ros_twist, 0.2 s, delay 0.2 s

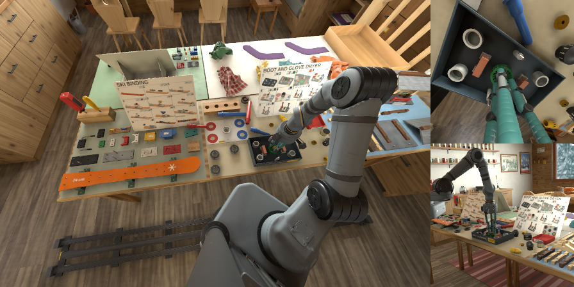R 476 132 54, 0 0 -100, 88 48 0, 28. Base. Camera -10 205 827, 35 25 -90, 58 -81 0

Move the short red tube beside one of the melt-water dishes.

twist: {linear: {x: 0.001, y: 0.001, z: 0.087}, angular: {x: 0.00, y: 0.00, z: 0.00}}
gripper: {position: 0.028}
cmd_vel: {linear: {x: 0.000, y: 0.000}, angular: {z: 0.00}}
